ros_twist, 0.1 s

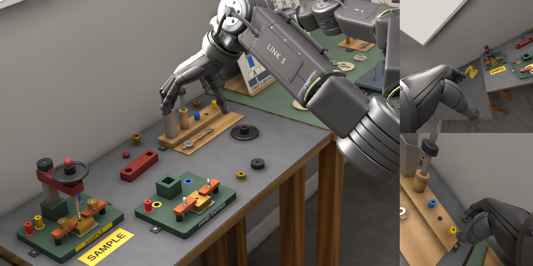R 637 -510 92, 0 0 -100, 99 -13 -1, 30, tips 12 18 105, 20 61 106, 6 61 105, -9 34 56, -18 32 50. L 441 309 472, 0 0 -100, -100 0 0, 81, tips 13 10 103, 18 -89 104, 3 -90 105, -11 -90 102, -24 -88 86. Base. Camera 135 1287 1010, 26 -83 -50, -96 -26 -7

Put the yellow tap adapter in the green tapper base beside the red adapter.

right_twist: {linear: {x: 0.004, y: -0.001, z: -0.006}, angular: {x: 0.00, y: 0.00, z: 0.00}}
right_gripper: {position: 0.030}
right_thumb: {thumb_x: 0.000, thumb_y: 0.000, thumb_z: 0.000}
right_index: {index_x: 0.000, index_y: 0.000, index_z: 0.000}
right_middle: {middle_x: 0.000, middle_y: 0.000, middle_z: 0.000}
right_ring: {ring_x: 0.000, ring_y: 0.000, ring_z: 0.000}
right_little: {little_x: 0.000, little_y: 0.000, little_z: 0.000}
left_twist: {linear: {x: -0.003, y: 0.000, z: 0.001}, angular: {x: 0.00, y: 0.00, z: 0.00}}
left_gripper: {position: 0.081}
left_thumb: {thumb_x: 0.000, thumb_y: 0.000, thumb_z: 0.000}
left_index: {index_x: 0.000, index_y: 0.000, index_z: 0.000}
left_middle: {middle_x: 0.000, middle_y: 0.000, middle_z: 0.000}
left_ring: {ring_x: 0.000, ring_y: 0.000, ring_z: 0.000}
left_little: {little_x: 0.000, little_y: 0.000, little_z: 0.000}
cmd_vel: {linear: {x: 0.000, y: 0.000}, angular: {z: 0.00}}
